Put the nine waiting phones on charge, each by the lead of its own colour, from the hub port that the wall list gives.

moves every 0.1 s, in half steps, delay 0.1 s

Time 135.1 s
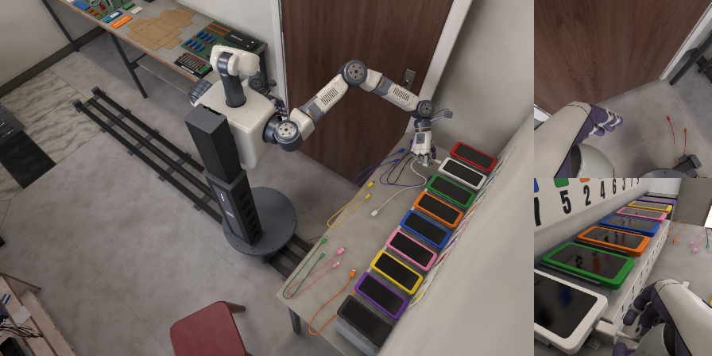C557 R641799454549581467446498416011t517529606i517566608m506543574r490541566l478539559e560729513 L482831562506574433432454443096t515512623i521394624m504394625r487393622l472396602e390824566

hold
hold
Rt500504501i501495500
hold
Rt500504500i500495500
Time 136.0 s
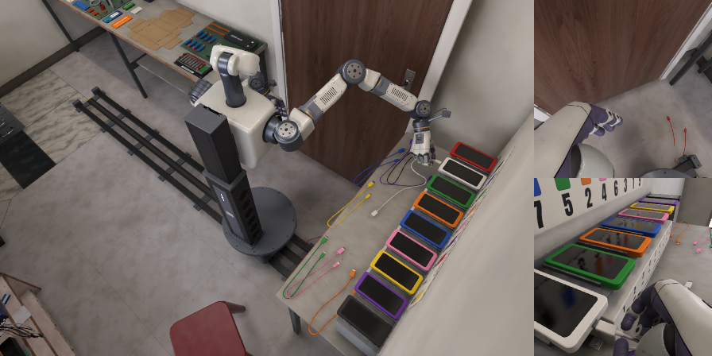C557 R641799454550580466447498415002t517534606i518558608m506543574r490541566l478539559e559729515 L482831562506574433432454443096t515512623i521394624m504394625r487393622l472396602e390824566

Rt500503500i501495500
Rt500503500i500495499
Rt500503500i500497499
Rt501504497i501494496
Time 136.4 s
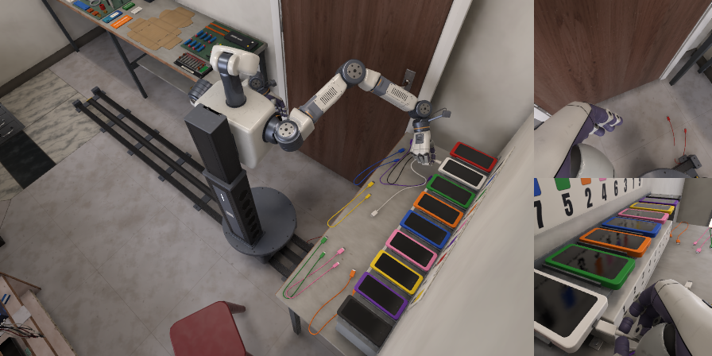C557 R641799454550580466447498415000t517536607i519553609m506543574r490541566l478539559e559729515 L482831562506574433432454443096t515512623i521394624m504394625r487393622l472396602e390824566

Rt502515490i503484489m500500498r500500497l501501498
Rt504524483i506477481m500500497
Rt504526480i506475478m500500497l501501497
Rt504524483i506477481m500500497r500500497
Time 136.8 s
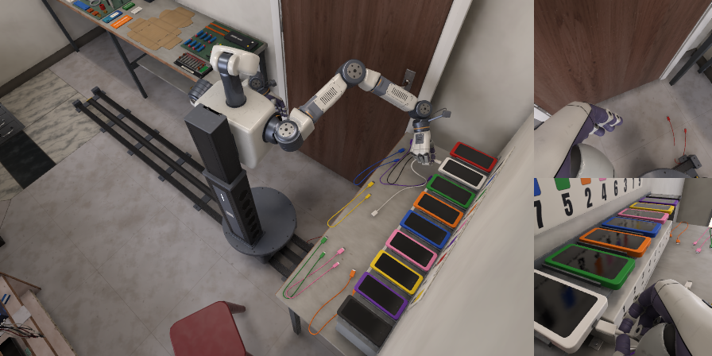C557 R641799454550580466447498416000t518539605i520551607m506543572r490541564l479540558e559729515 L482831562506574433432454443096t515512623i521394624m504394625r487393622l472396602e390824566

Rt503519487i505481485m500500497l500500498
Rt502516491i504484489m500500497r500500497l500500498
Rt502514492i503487490m500500497r500500497l500500498
Rm500500497l500501498
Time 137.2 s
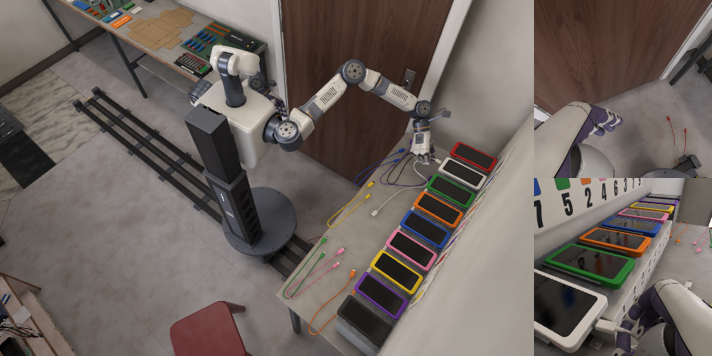C557 R641799454550580466447498415000t518541605i520548607m507543568r491540560l479540555e559729515 L482831562506574433432454443096t515512623i521394624m504394625r487393622l472396602e390824566

Rm500500497r499501497l500501498
Rm500500497l500501498
Rm500501498l500501498
Rr500501499
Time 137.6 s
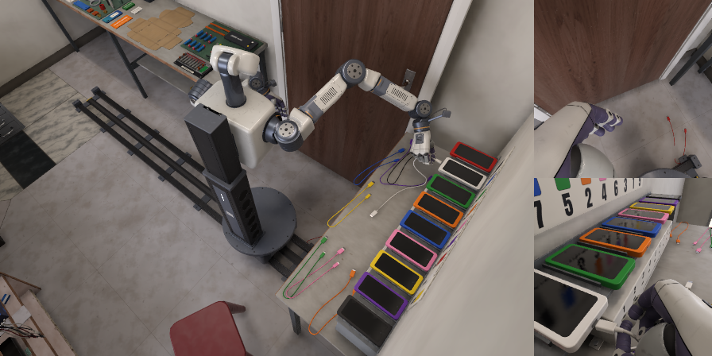C557 R641799454550580466447498415000t518540605i520549607m507544564r490541557l479541552e559729515 L482831562506574433432454443096t515512623i521394624m504394625r487393622l472396602e390824566

R500498500506506506500m500501499
R502494501511510513500r500501499
R504492500514512515500r500501499
R503492502516512516500
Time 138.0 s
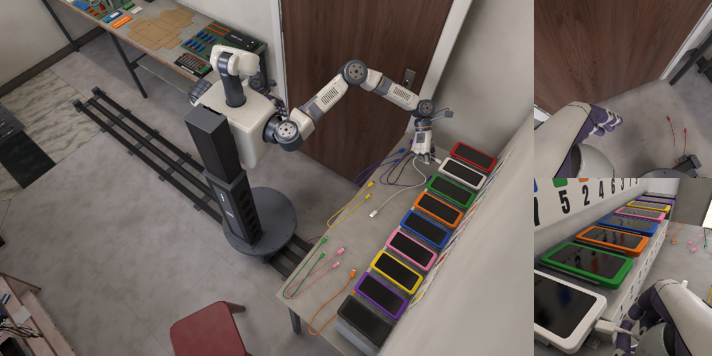C557 R641799454545583468444498417000t518540605i520549607m507545563r490542556l478542551e561728512 L482831562506574433432454443096t515512623i521394624m504394625r487393622l472396602e390824566

R503492502515514518500i503486489
R503492502513512517500t502515491
R504496500t502516491i503485488
R503500499503502502500
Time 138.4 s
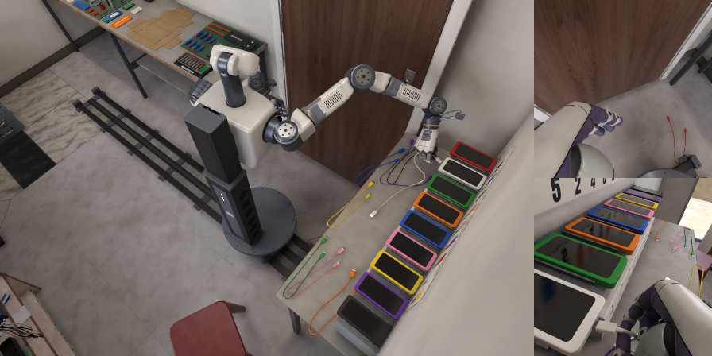C557 R641797455532591473436500423000t518540605i520549607m507545563r490543556l478542551e566726504 L482831562506574433432454443096t515512623i521394624m504394625r487393622l472396602e390824566

Rt502514492i503486489
R503500499t503517489i504484486
Rt503520487i504481484
Rt504523484i505479481
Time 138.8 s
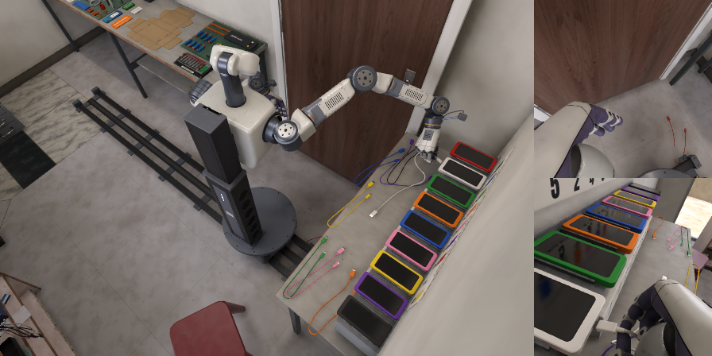C557 R642797455531591474436500423000t517541605i520549607m507545562r490543556l478542551e567726502 L482831562506574433432454443096t515512623i521394624m504394625r487393622l472396602e390824566

hold
hold
Rt505525481i506477478
Rt506527478i507475475
Rt506528476i507474473
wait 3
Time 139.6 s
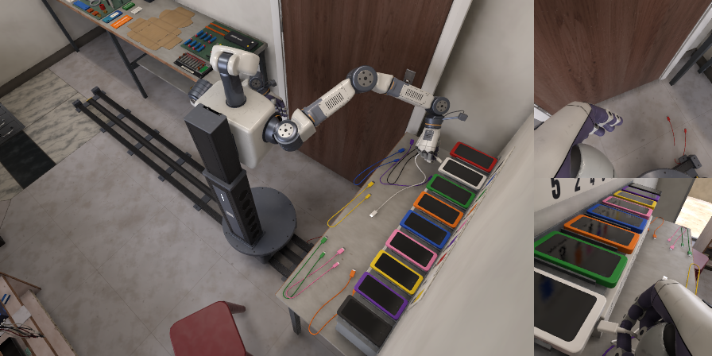C557 R642797455531591474436500423000t517542606i520549608m507545562r490543556l478542551e567726502 L482831562506574433432454443096t515512623i521394624m504394625r487393622l472396602e390824566

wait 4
R500502500496506495500
R502506501492510491500
R503506502488512489500
R503506502488512489500
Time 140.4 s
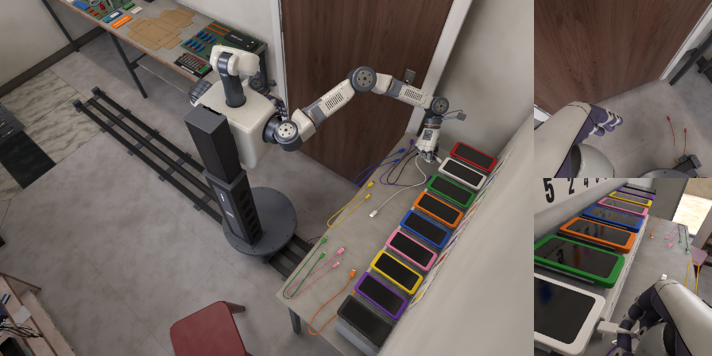C557 R642798455534589469432500426000t517542606i520549608m507545562r490543556l478542551e567728503 L482831562506574433432454443096t515512623i521394624m504394625r487393622l472396602e390824566

R503504502
R503502499498502496500
hold
R502500497
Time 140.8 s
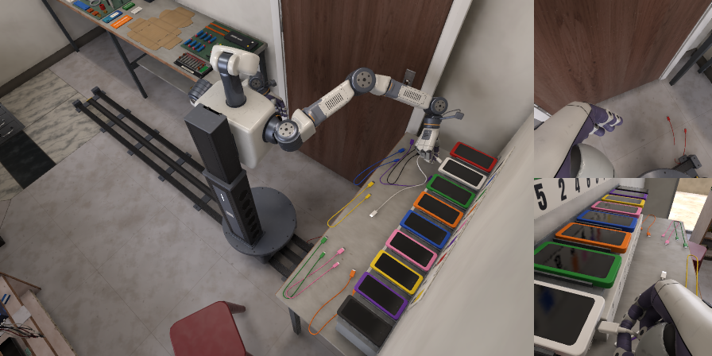C557 R643798455536586464429500429000t517542606i520549608m507545562r490543556l478542551e567731505 L482831562506574433432454443096t515512623i521394624m504394625r487393622l472396602e390824566

hold
hold
hold
hold
hold
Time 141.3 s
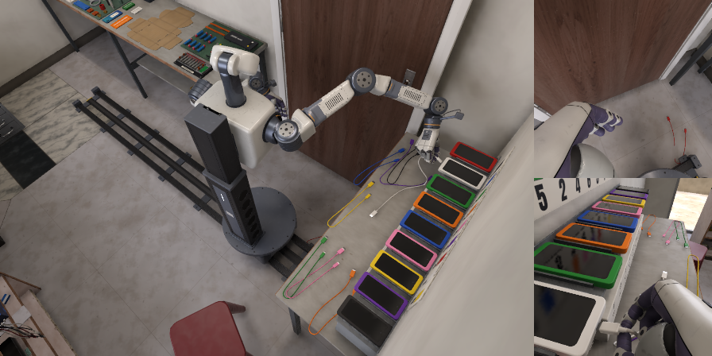C557 R643798454537586464429500429000t517542606i520549608m507545562r490543556l478542551e567731505 L482831562506574433432454443096t515512623i521394624m504394625r487393622l472396602e390824566

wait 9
R502502501498504496500
R502504501493506492500
R503506502490506490500
R502506501492506491500
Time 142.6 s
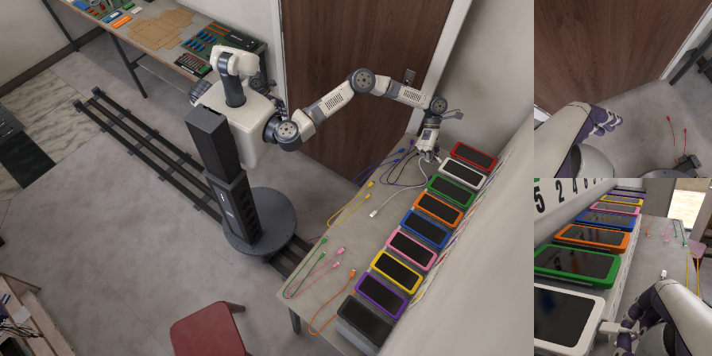C557 R643798455538584461428501431000t517542606i520549608m507545562r490543556l478542551e567733506 L482831562506574433432454443096t515512623i521394624m504394625r487393622l472396602e390824566

R503504499494504494500
hold
R502500497
R502500497
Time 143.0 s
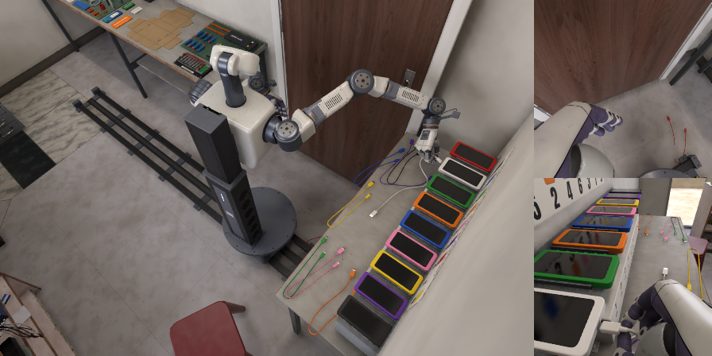C557 R643799455541580456426501433000t517542606i520549608m507545562r490543556l478542551e566735507 L482831562506574433432454443096t515512623i521394624m504394625r487393622l472396602e390824566

hold
hold
hold
hold
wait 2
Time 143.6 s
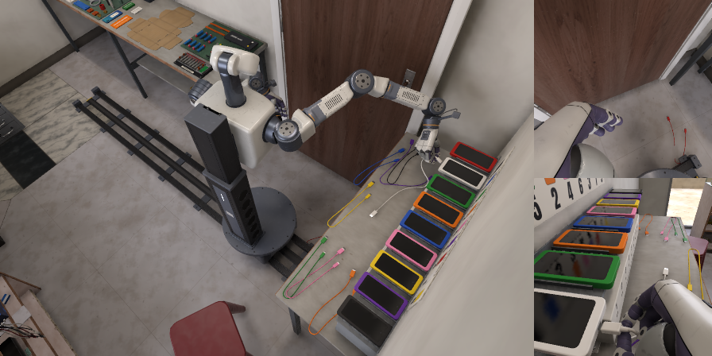C557 R644799454541580456426501433000t517542606i520549608m507545562r490543556l478542551e566735507 L482831562506574433432454443096t515512623i521394624m504394625r487393622l472396602e390824566

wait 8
R503500499500502500500
R504502498498502499500
R505502496
R505502496
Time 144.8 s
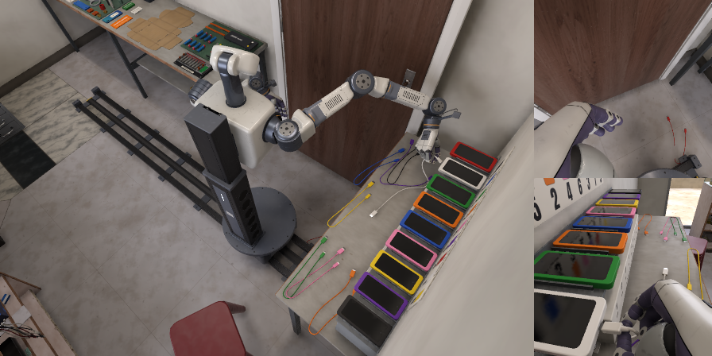C557 R644799454541580455425501434000t517542606i520549608m507545562r490543556l478542551e567736507 L482831562506574433432454443096t515512623i521394624m504394625r487393622l472396602e390824566

hold
hold
R501500498
hold
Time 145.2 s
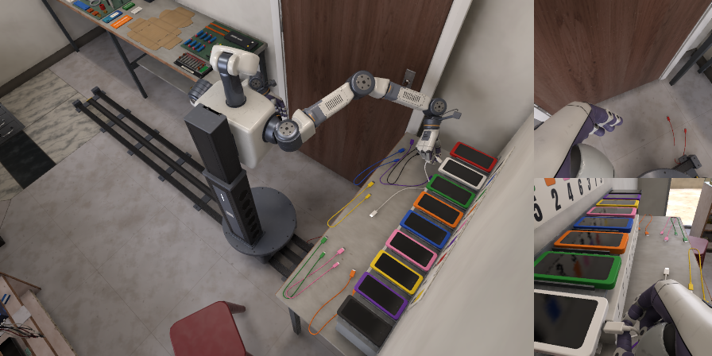C557 R644799454541579455425501434000t517542606i520549608m507545562r490543556l478542551e567737506 L482831562506574433432454443096t515512623i521394624m504394625r487393622l472396602e390824566

hold
hold
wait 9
R499502502
R496502502
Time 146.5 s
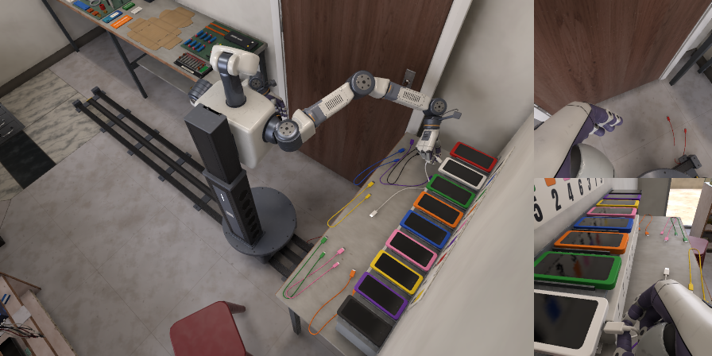C557 R644799454541579455425501433000t517542606i520549608m507545562r490543556l478542551e567736506 L482831562506574433432454443096t515512623i521394624m504394625r487393622l472396602e390824566

R494500506
R494500506
R494500506
R494500506
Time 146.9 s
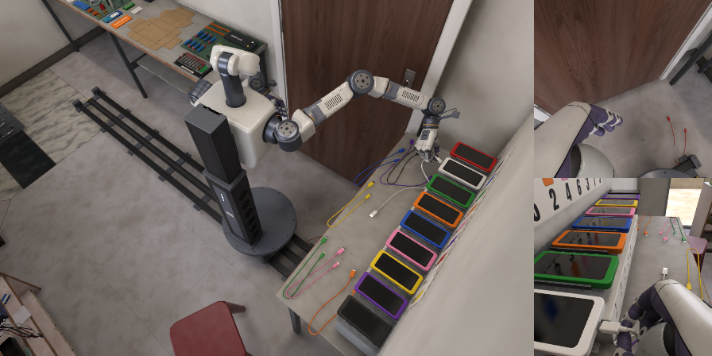C557 R643799455541580455425501434000t517542606i520549608m507545562r490543556l478542551e566736508 L482831562506574433432454443096t515512623i521394624m504394625r487393622l472396602e390824566

hold
R499500502
hold
Rt501507496i501494495m500501499r500501499l500500499
